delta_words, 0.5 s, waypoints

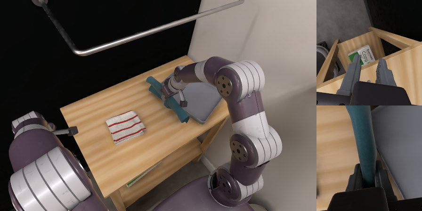R 97 704 578, -18 95 27, 82 0 57, 21. L -328 664 290, -17 97 19, -10 -21 97, 29. Base. Camera 785, 7 80 60, 100 -8 0

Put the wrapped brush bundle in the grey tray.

R right 151 down 3 away 121 tipaway 3 ccw 18 tipright 2 close 9 L right 1 away 1
